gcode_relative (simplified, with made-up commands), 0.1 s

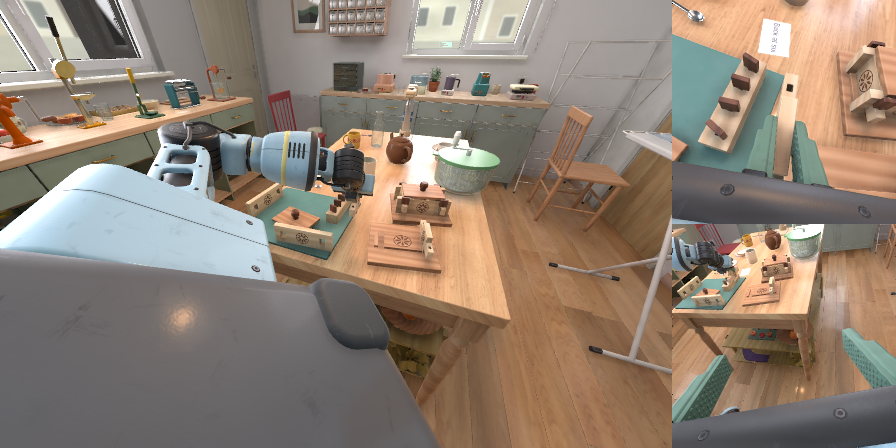R 378 -185 355, 38 84 -40, 92 -40 3, 110. L 456 654 131, 41 59 -70, 82 -57 0, 15. Base. Head 69 37. Camera 171 81 489, 28 75 -60, 94 -35 0

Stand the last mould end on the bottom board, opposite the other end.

T2 G91 G1 X7.3 Y-20.8 Z-3.9 A0.4 B-0.2 C0.8 S0.3
